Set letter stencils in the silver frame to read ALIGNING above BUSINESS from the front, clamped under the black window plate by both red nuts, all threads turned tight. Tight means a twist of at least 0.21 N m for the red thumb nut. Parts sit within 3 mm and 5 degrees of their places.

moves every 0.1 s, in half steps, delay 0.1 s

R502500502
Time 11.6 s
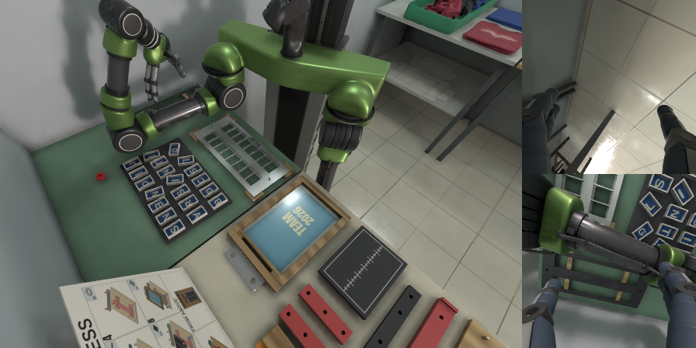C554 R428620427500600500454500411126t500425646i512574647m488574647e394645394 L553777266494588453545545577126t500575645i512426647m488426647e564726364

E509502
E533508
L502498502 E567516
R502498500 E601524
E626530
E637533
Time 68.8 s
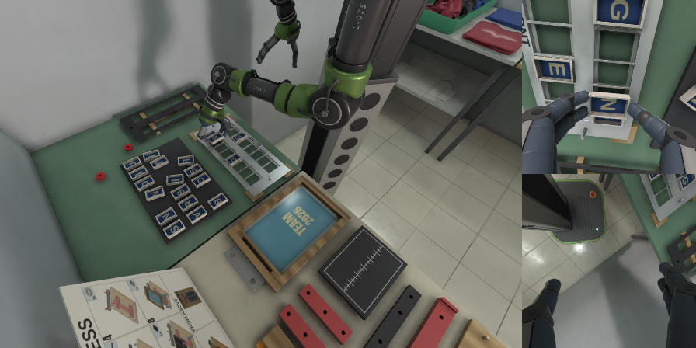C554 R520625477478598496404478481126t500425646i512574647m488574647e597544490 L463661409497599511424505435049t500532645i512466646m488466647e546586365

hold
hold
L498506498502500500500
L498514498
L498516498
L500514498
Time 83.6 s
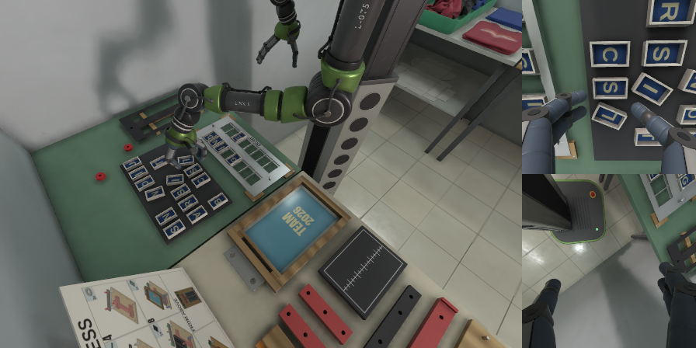C554 R520625476478598496404478481126t500425646i512574647m488574647e597544490 L443658375501600501416501446059t500539646i512463647m488463647e541586368

L396506386498516502500
L414512401500514502500
L440516433500510502500
L465514460
L485510483
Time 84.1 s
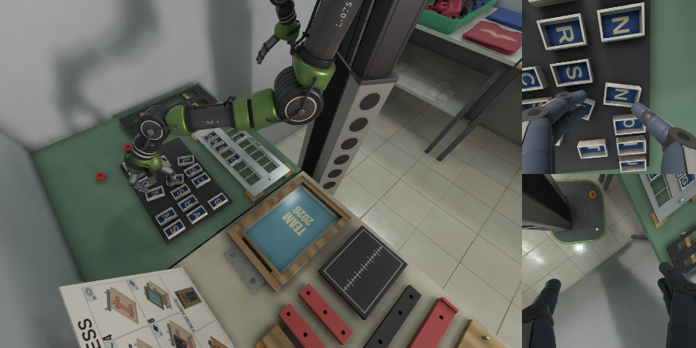C554 R520625476479598496404478481126t500425646i512574647m488574647e597544490 L423660352501600501410501457059t500539646i512463647m488463647e521583366

hold
hold
L500500500
hold
hold
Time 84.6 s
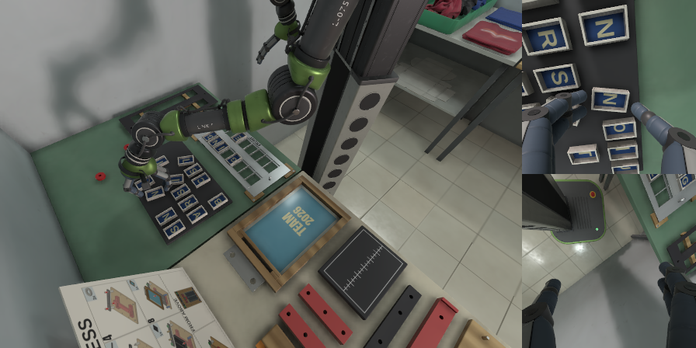C554 R520625476479598496404478481126t500425646i512574647m488574647e597544490 L421661351500600500410500457059t500539646i512463647m488463647e520583366

L501502496
L500506492
L500510492
L501514494
L500516498
L500514500
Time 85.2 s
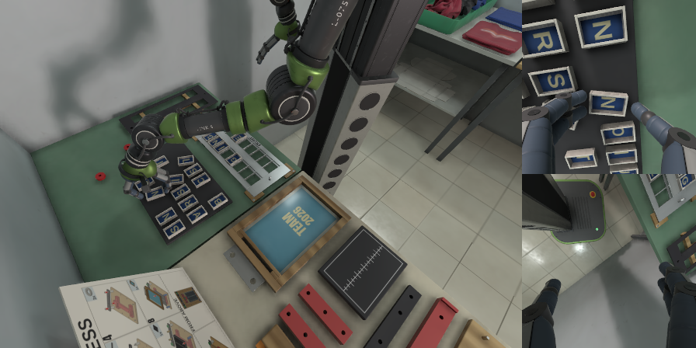C554 R520625476479598496404478481126t500425646i512574647m488574647e597544490 L421663350500600500410500457059t500539646i512463647m488463647e520583366

hold
hold
L502500500
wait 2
Lt500495500i500505500m500505500
hold
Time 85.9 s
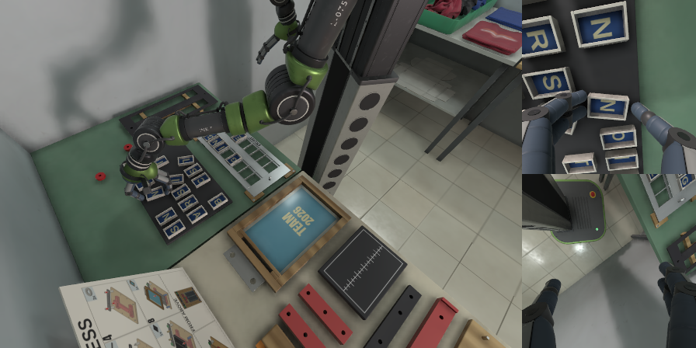C554 R520625476479598496404478481126t500425646i512574647m488574647e597544490 L421665350500600500410500457059t500539646i512463647m488463647e519583366

Lt500495500i500505500m500505500
Lt500498500i500505500m500505500
Lt500496499i500502500m500502500
Lt500491498i500505499m500505499
Lt500486496i500509498m500509498
Lt500486497i500510498m500510498
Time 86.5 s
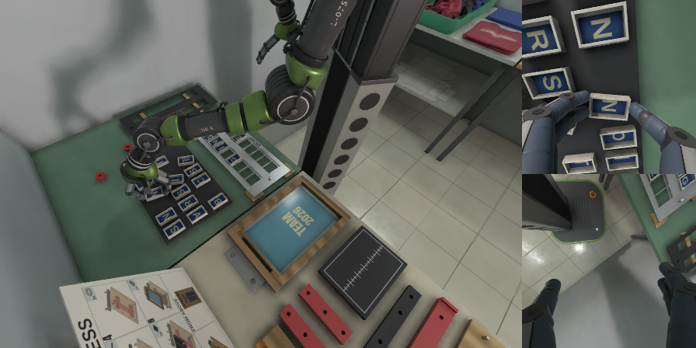C554 R520625476479598496404478481126t500425646i512574647m488574647e597544490 L421665350500600500410500457051t500534646i512467647m488467647e519583366

L500494500i500511498m500511498
L502480500m500512498
L511466508
L528456522502496500500
L558460548504492501500
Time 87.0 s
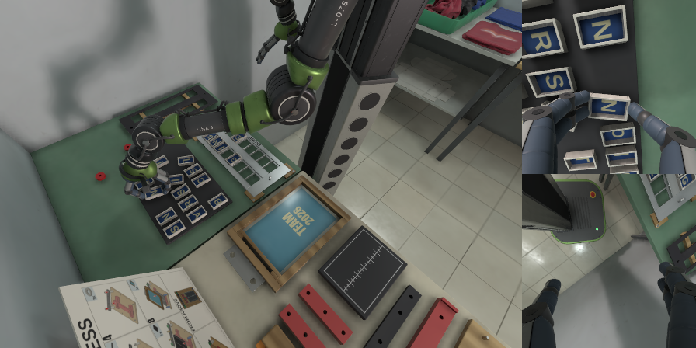C554 R520625476479598496404478481126t500425646i512574647m488574647e597544490 L422662350500600500410500457049t500533645i512467647m488467647e520583366

L591472573506488501500
L618486595506484501500
L632494606508482502500
L637498613508480500500
L639500613510480500500
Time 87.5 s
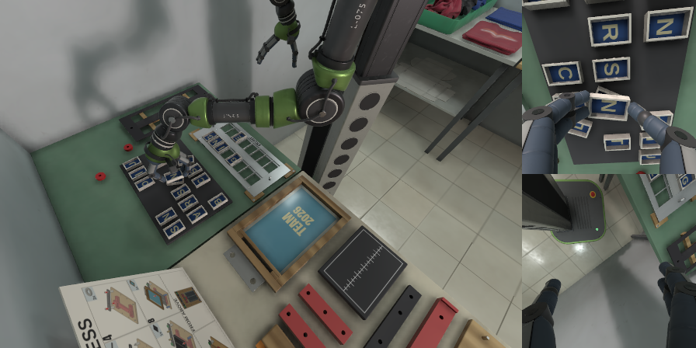C554 R520625476479598496404478481126t500425646i512574647m488574647e597544490 L439657364499600503413501450049t500533645i512467647m488467647e540586368

L639502613510478500500
L639504611510480500500
L625510600509482498500
L602518583509486498500
L570524559507488497500
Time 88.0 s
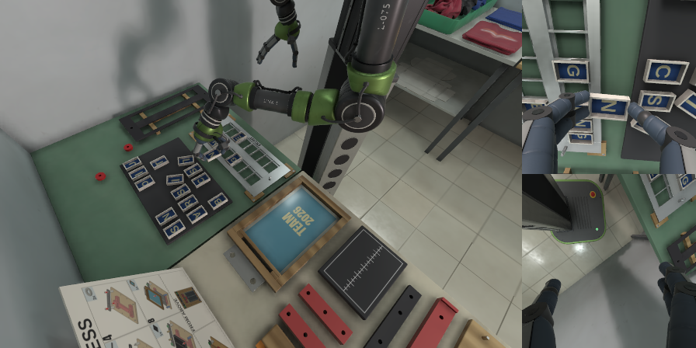C554 R520625477479598496404478481126t500425646i512574647m488574647e597544490 L467657387497600509421503438049t500533645i512467647m488467647e560584361

L540526534
L517522516
L505514505
hold
hold
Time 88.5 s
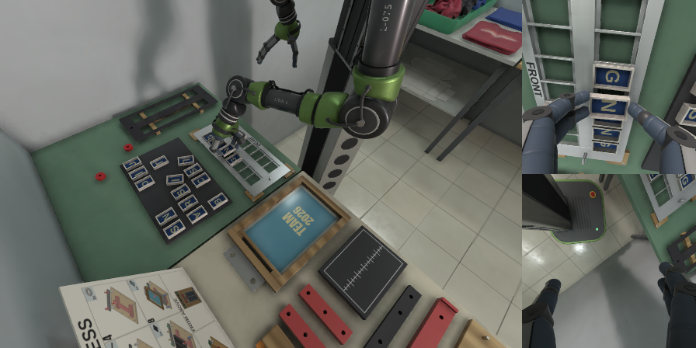C554 R520625476478598496404478481126t500425646i512574647m488574647e597544490 L476662395497599511425505434049t500533645i512467647m488467647e561583356

hold
L500508500
L500514500502502498500
L500516500
L500514500
L499508496
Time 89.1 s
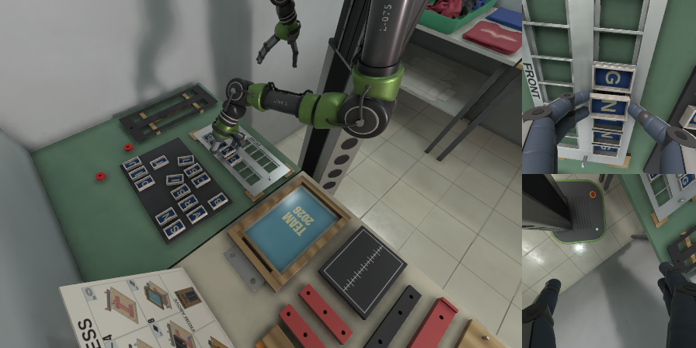C554 R520625476478598496404478481126t500425646i512574647m488574647e597544490 L476664395498599512424507435049t500533645i512467647m488467647e561583357

L498504491498500500500
L497504493492500498500
L498504498484500497500
L499506504480500496500
L499506504482500496500
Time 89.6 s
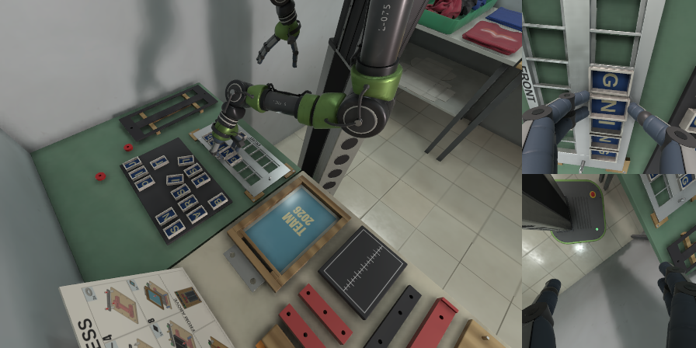C554 R520625477478598496404478481126t500425646i512574647m488574647e597544490 L476665394499600508424504435049t500533645i512467647m488467647e559584358

L499504504488498498500
hold
L500502500498500498500
hold
hold
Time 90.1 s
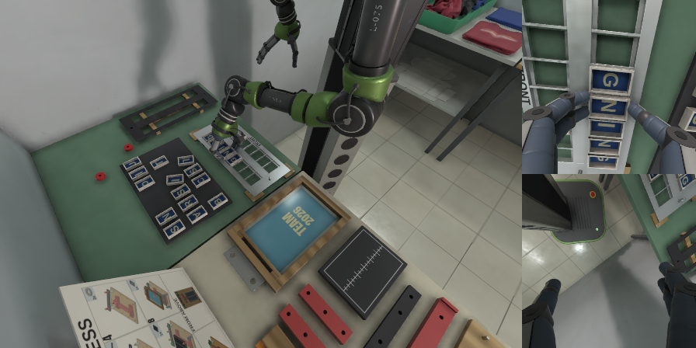C554 R520625476478598496404478481126t500425646i512574647m488574647e597544490 L476665395501600501425501434049t500533645i512467647m488467647e556584358

hold
Lt500494499i500506499m500506499
Lt500499500i500501500m500500501
Lt500502500i500498500m500498500
Lt500503500i500497500m500497500
Lt500503500i500497500m500496500
Lt500503500
hold
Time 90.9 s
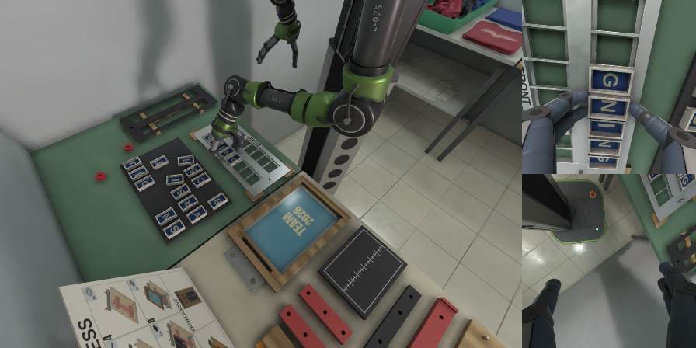C554 R520625477478598496404478481126t500425646i512574647m488574647e597544490 L476665395501600501424501435054t500535645i512464647m488464647e556584359

Lt500503500m500498500
L500496500m500497500
L498484500
L487470491500504500500m500499500
L470460478500512500500
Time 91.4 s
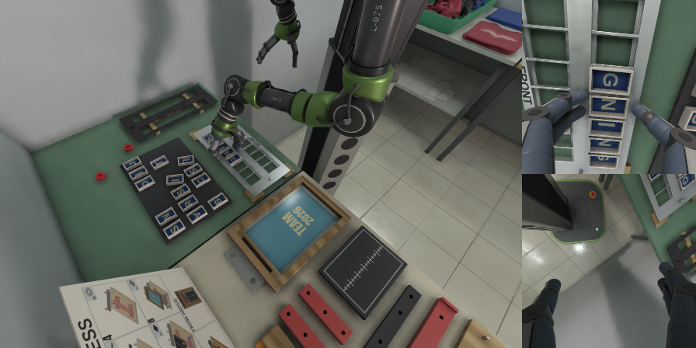C554 R520625476478598496404478481126t500425646i512574647m488574647e597544490 L475663394501600501424501435060t500539645i512463647m488461647e557584358

L443462456500522500500m500501500
L416474438500530502500
L397486424500538502500t500500501
L388496417500542502500
L383498411500544502500
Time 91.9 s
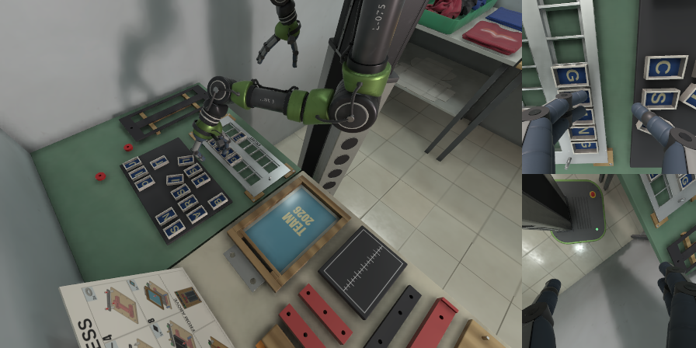C554 R520625476478598496404478481126t500425646i512574647m488574647e597544490 L462658385502600501414502449060t500539645i512463647m488462647e556585362

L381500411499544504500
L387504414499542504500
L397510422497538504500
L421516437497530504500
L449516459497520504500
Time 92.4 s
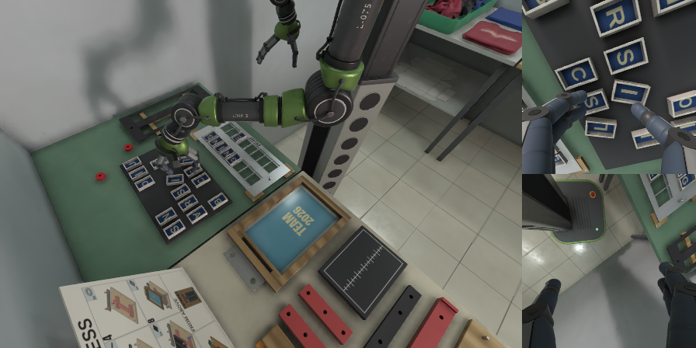C554 R520625476478598496404478481126t500425646i512574647m488574647e597544490 L439659368501600501403501476060t500539646i512463647m488462647e542586368

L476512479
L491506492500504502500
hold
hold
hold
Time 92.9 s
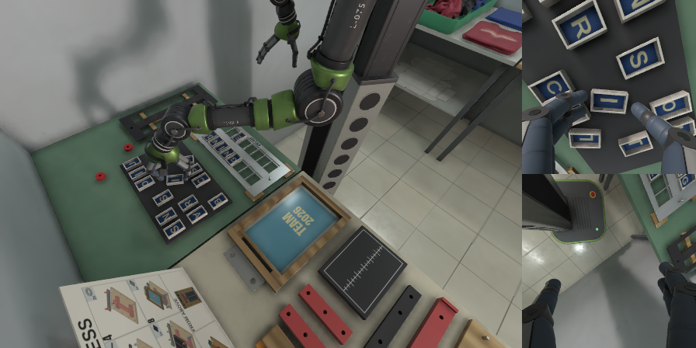C554 R520625476479598496404478481126t500425646i512574647m488574647e597544490 L435661364500600500401500483060t500539646i512463647m488462647e536586368

hold
hold
L512496502502500492500
L522494504504500482500
L529490506505500475500
L529492506505500475500
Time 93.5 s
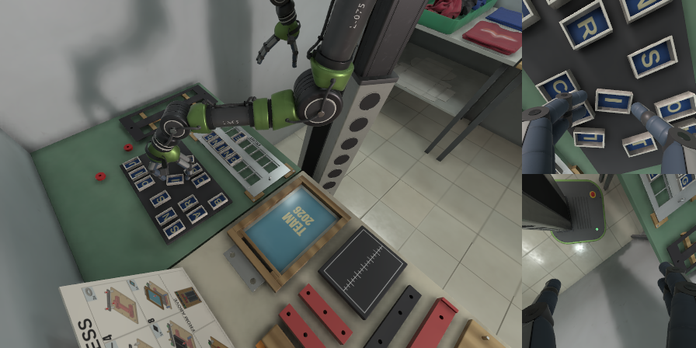C554 R520625476479598496404478481126t500425646i512574647m488574647e597544490 L437661364505600501402505483059t500539646i512463647m488462647e536586368

L523500507504500480500
L514510503
L506514501
L500512500
L494508499
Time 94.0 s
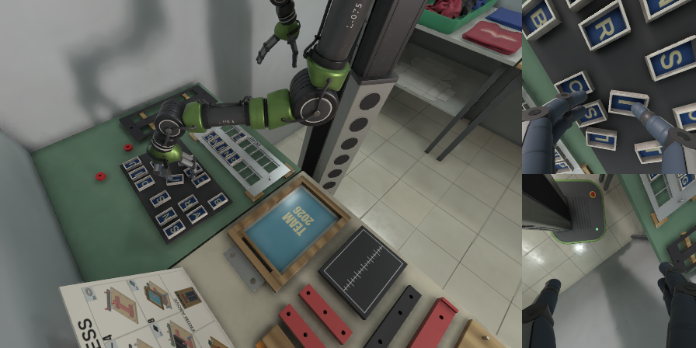C554 R520625476479598496404478481126t500425646i512574647m488574647e597544490 L440662365516599503403516483059t500539646i512463647m488462647e533585368

L488504498
L482502496
L480500496
L484500497
L492496498
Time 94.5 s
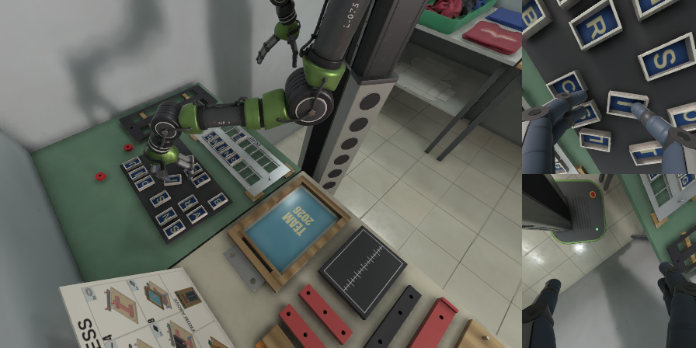C554 R520625476479598496404478481126t500425646i512574647m488574647e597544490 L438663365516599503403516483059t500539646i512463647m488462647e530585368

L500488500
L504480501500500502500
L496484499498500508500
L484494497496500518500
L475504495495500524500
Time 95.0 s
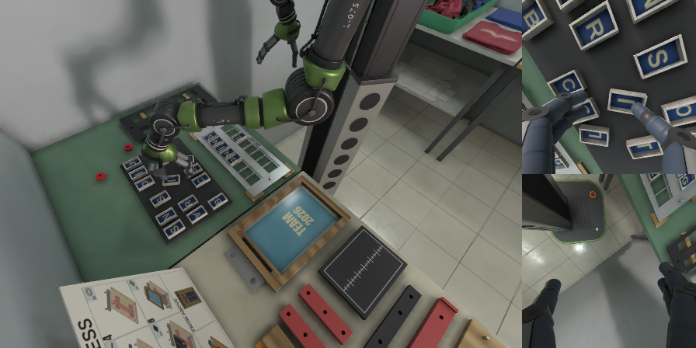C554 R520625476479598496404478481126t500425646i512574647m488574647e597544490 L437660364514599503402514483059t500539646i512463647m488462647e531585368

L473506495495500525500
L480506496496500520500
hold
hold
hold
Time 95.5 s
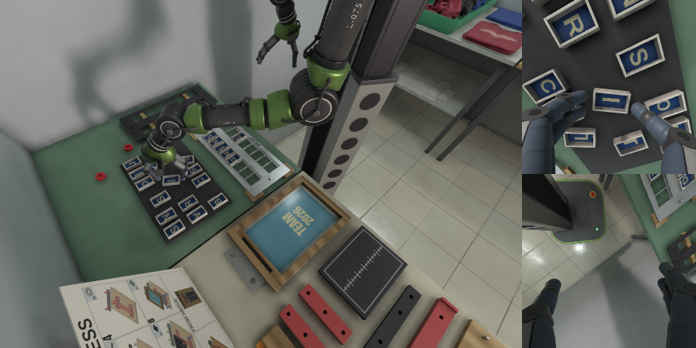C554 R520625476479598496404478481126t500425646i512574647m488574647e597544490 L432661364500600500401500483059t500539646i512463647m488462647e533585368

hold
L498508500500502500500
L496518499500504500500
L496522499
L498518500
hold
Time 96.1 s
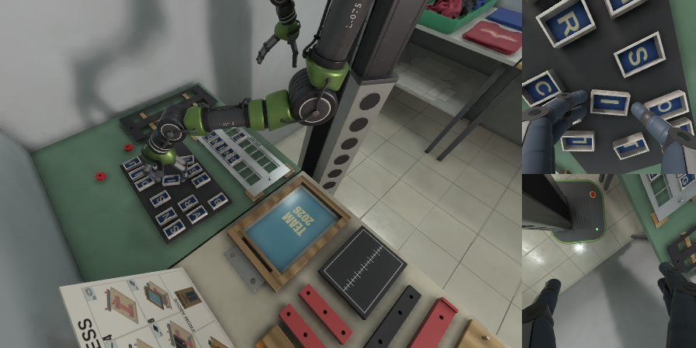C554 R520625476479598496404478481126t500425646i512574647m488574647e597544490 L432663364500600500401500484059t500539646i512463647m488462647e532585368

L500504500
hold
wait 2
Lt500495500i500505500m500505500
hold
Lt500495500i500505500m500505500
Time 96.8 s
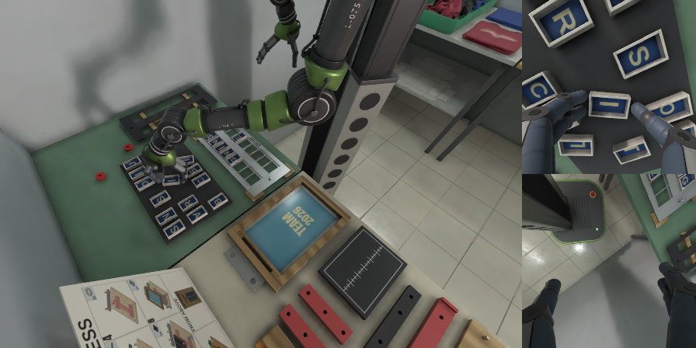C554 R520625476479598496404478481126t500425646i512574647m488574647e597544490 L431665363500600500401500485058t500538646i512464647m488463647e532585368

Lt500498500i500501500m500505500
Lm500501500
Lt500493498i500505499m500504499
Lt500488497i500509498m500508498
Lt500486497i500511498m500511498
L500492500i500511498
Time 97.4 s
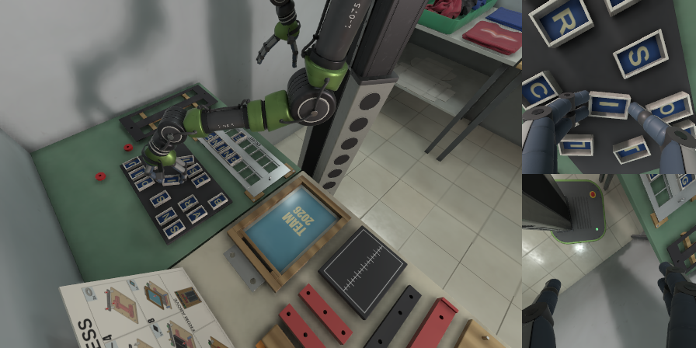C554 R520625476479598496404478481126t500425646i512574647m488574647e597544490 L431665363500600500401500485050t500533645i512467647m488467647e532585368

L502480500t500487497i500512498m500511498
L515466505502496500500
L540458512502488500500
L579460524504478501500
L619472538506466501500
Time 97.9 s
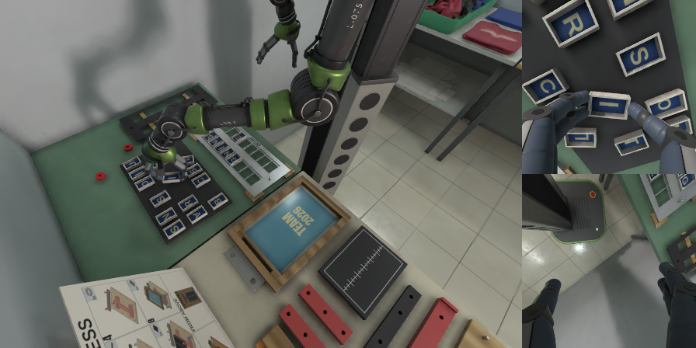C554 R520625476479598496404478481126t500425646i512574647m488574647e597544490 L435660365500600501402500481049t500533645i512467647m488467647e538586368

L650486546510458500500
L665494551510454500500
L671500552511452498500
L671502554511452498500
L655510549511454498500
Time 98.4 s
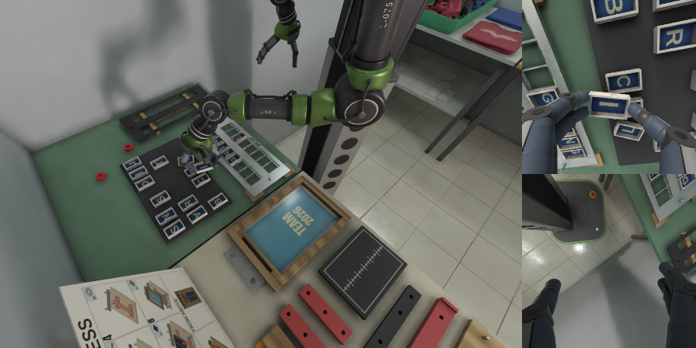C554 R520625477478598496404478481126t500425646i512574647m488574647e597544490 L465657374498600507412502453049t500533645i512467647m488467647e567582363

L633518541511462498500
L594524529507472497500
L556526517505484497500
L523520509502492498500
hold
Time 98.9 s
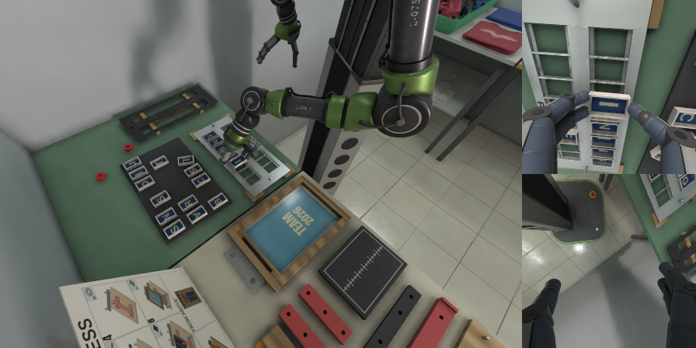C554 R520624476478598496404478481126t500425646i512574647m488574647e597544490 L487661381497599511424505435049t500533645i512467647m488467647e577578352

hold
L500502500
hold
hold
L498508500500500498500
L498514500503498496500
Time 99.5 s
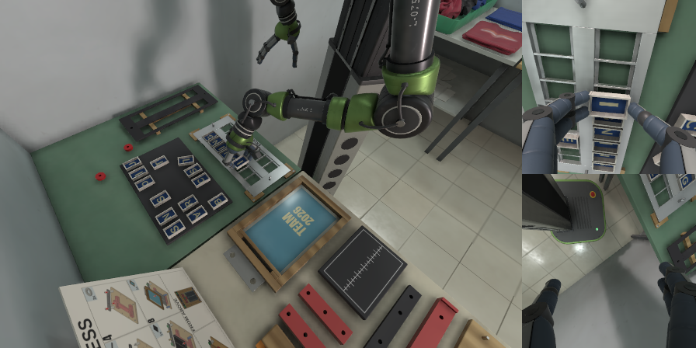C554 R520625476478598496404478481126t500425646i512574647m488574647e597544490 L488662382497599512424505435049t500533645i512467647m488467647e577578352

L498516500
L498514500
L499508496500500500500
L498506491498500500500
L497504493490500498500
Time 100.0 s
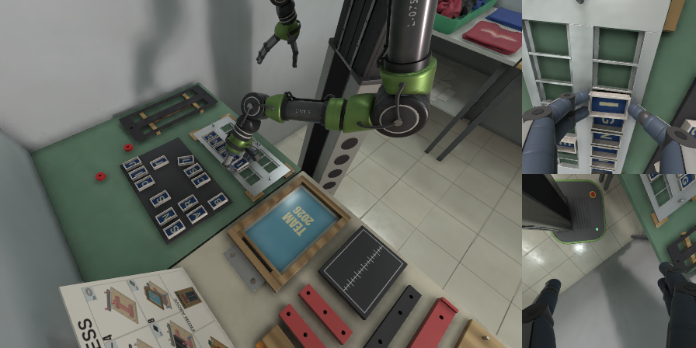C554 R520625476478598496404478481126t500425646i512574647m488574647e597544490 L488664382498599513425507434049t500533645i512467647m488467647e576578353

L498504498484500497500
L499506504480500496500
L499506506482500496500
hold
hold
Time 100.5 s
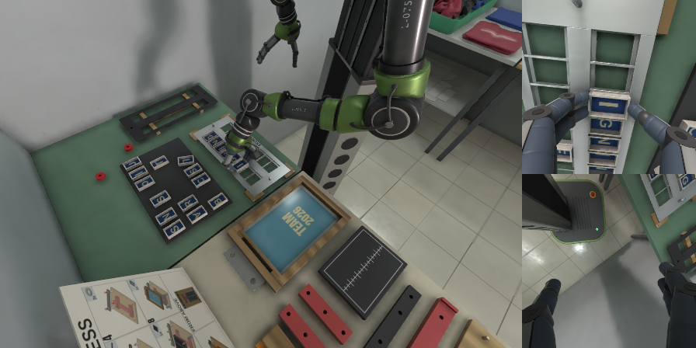C554 R520625477478598496404478481126t500425646i512574647m488574647e597544490 L487665381500600503425502434049t500533645i512467647m488467647e572580352

hold
hold
L500500500
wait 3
Lt500490498i500510498m500510498
Lt500496499i500504499m500504499
Lt500501500i500499500m500499500
Lt500502500i500498500m500498500
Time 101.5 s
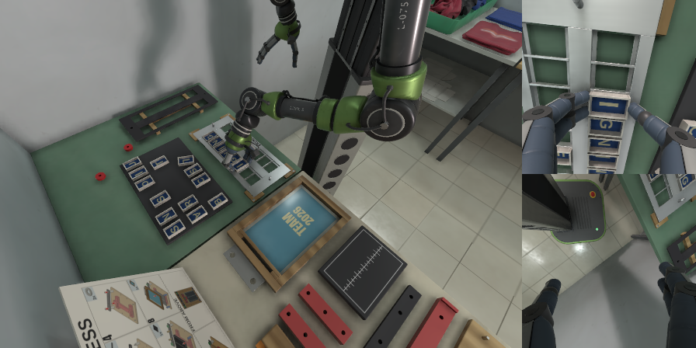C554 R520625476478598496404478481126t500425646i512574647m488574647e597544490 L488665381500600501425501434051t500534645i512466647m488466646e571580352

Lt500503500i500497500m500497500
Li500497500m500497500
Lt500502500
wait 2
L498492500
L494482499
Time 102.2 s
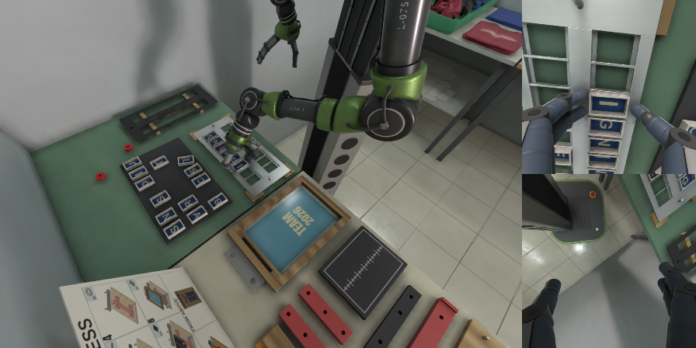C554 R520625476478598496404478481126t500425646i512574647m488574647e597544490 L488665381500600501425501434057t500537645i512463646m488463647e571580352

L475468495
L449458492498502500500t500501500
L413464485t500501501
L387476482498504500500
L370492476500504500500
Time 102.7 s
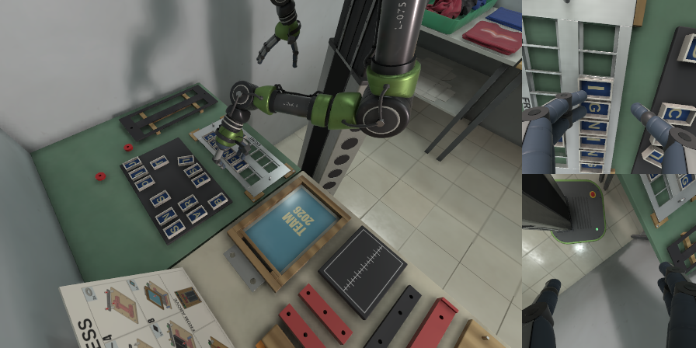C554 R520624476478598496404478481126t500425646i512574647m488574647e597544490 L479659380501600501425501434059t500538645i512463647m488463647e569581355

L364500475500504502500
L368506476500504502500
L380512478498504502500
L410514482
L445514489
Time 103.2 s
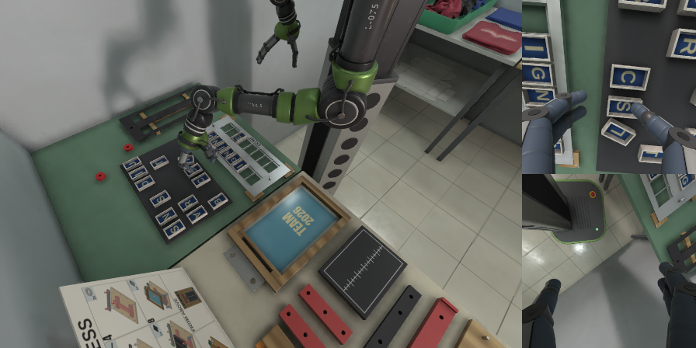C554 R520625477478598496404478481126t500425646i512574647m488574647e597544490 L453660375501600501423501437059t500538646i512463647m488463647e550585366

L475510495
L492506498
hold
hold
hold
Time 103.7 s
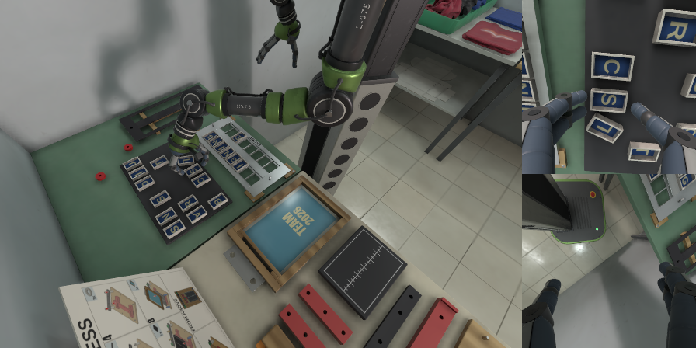C554 R520625476478598496404478481126t500425646i512574647m488574647e597544490 L448661374500600500422500437059t500538646i512463647m488463647e543586368

L500510500
L500518500
L500522500
L500516500
L500510500
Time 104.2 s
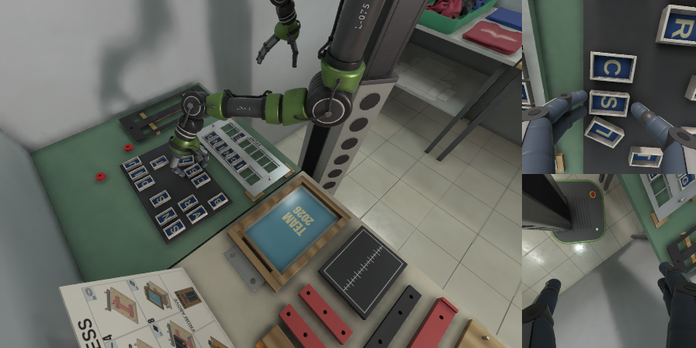C554 R520625476479598496404478481126t500425646i512574647m488574647e597544490 L448664374500600500422500437059t500538646i512463647m488463647e543586368

hold
hold
hold
Lt500496500i500504500m500504500
Lt500495500i500505500m500505500
Lt500495500i500505500m500505500
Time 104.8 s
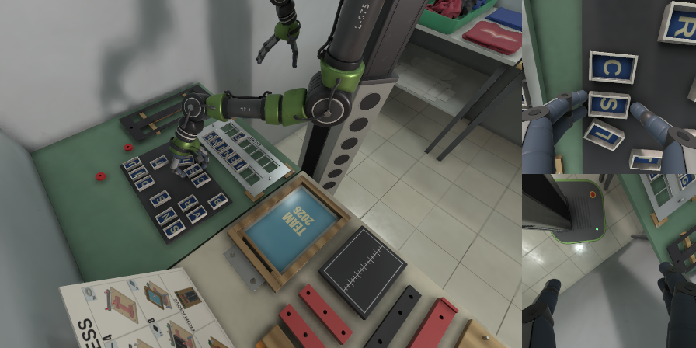C554 R520625476479598496404478481126t500425646i512574647m488574647e597544490 L448665374500600500422500437053t500536646i512465647m488465647e542586368

Lt500495500i500505500m500505500
Lt500497499i500502500m500502500
Lt500492498i500505499m500505499
Lt500487497i500509498m500509498
Lt500486497i500511498m500510498
L502498500i500511498m500511498
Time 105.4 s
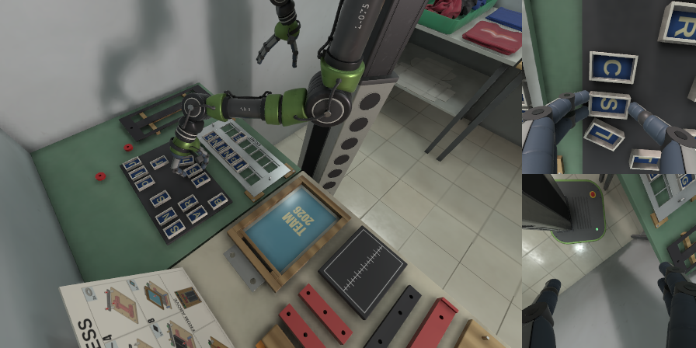C554 R520625476479598496404478481126t500425646i512574647m488574647e597544490 L448665374500600500422500437049t500533645i512467647m488467647e542586368

L502488500
L503474505
L509460518502500500500
L518456540
L534466574504500501500
L547480603506498501500
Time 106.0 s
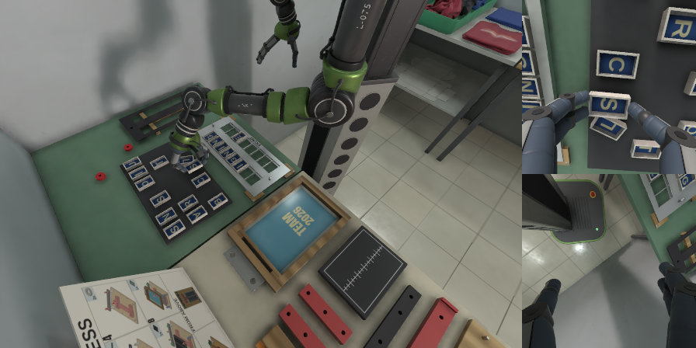C554 R520625476479598496404478481126t500425646i512574647m488574647e597544490 L449660377500600501423500437049t500533645i512467647m488467647e544586368

L557492625508498502500
L561496636510498502500
L564500641510498500500
L566500642510498500500
L564502641510498500500
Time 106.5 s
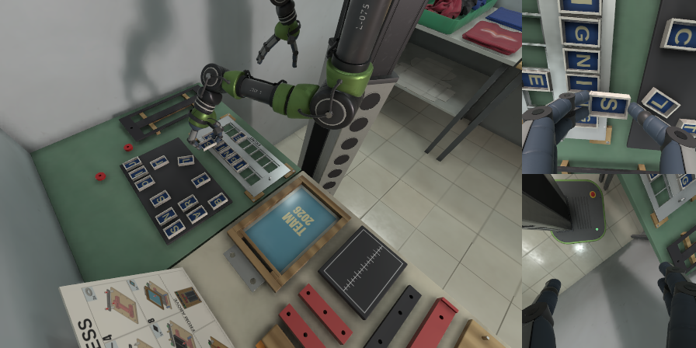C554 R520625477479598496404478481126t500425646i512574647m488574647e597544490 L459657401498600505423502436049t500533645i512467647m488467647e547586366

L563506635510498500500
L552514616
L541522592506498499500
L526524556
L513522529504500499500
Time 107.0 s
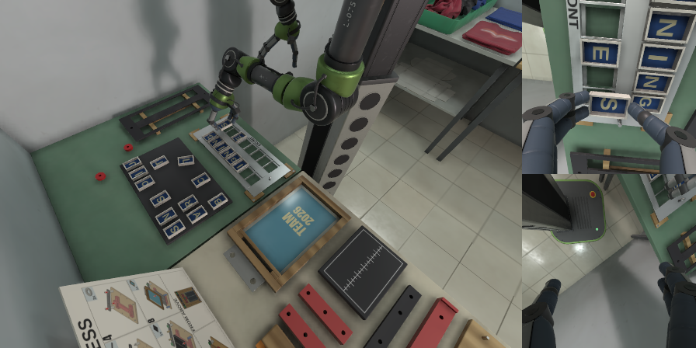C554 R520625477478598496404478481126t500425646i512574647m488574647e597544490 L471659426497599510424504435049t500533645i512467647m488467647e542586369

L506516509
L502508502
hold
hold
L498506498
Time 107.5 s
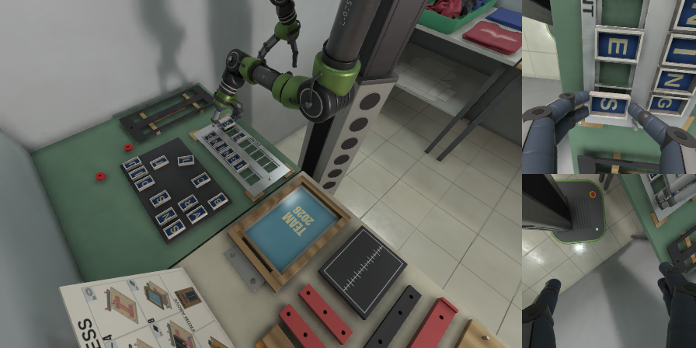C554 R520625477478598496404478481126t500425646i512574647m488574647e597544490 L473662430498599512424506435049t500533645i512467647m488467647e541586370

L498512498500498498500
L498514498
L498512498
L499508494
L498506489
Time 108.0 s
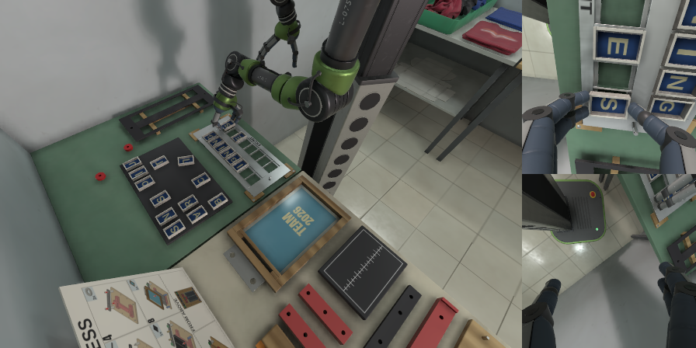C554 R520625477479598496404478481126t500425646i512574647m488574647e597544490 L473664430498599512425506435049t500533645i512467647m488467647e540586371

L498504491492500498500
L498504498484500497500
L499504504480500496500
L499506504482500496500
L499504504488500498500
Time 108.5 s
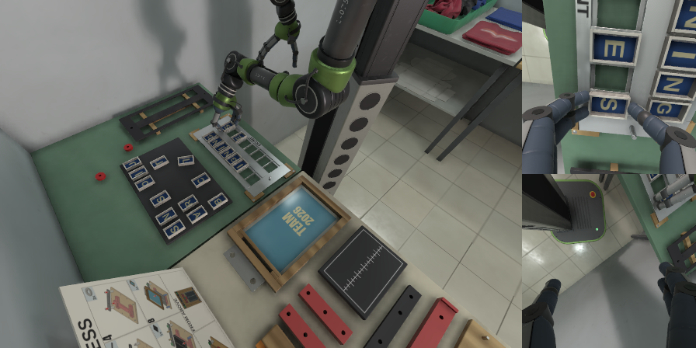C554 R520625477478598496404478481126t500425646i512574647m488574647e597544490 L472665429500600504425503434049t500533645i512467647m488467647e538586373

hold
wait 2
Lt500490498i500509498m500509498
Lt500497500i500503500m500503500
Lt500501500i500499500m500499500
Lt500502500i500498500m500498500
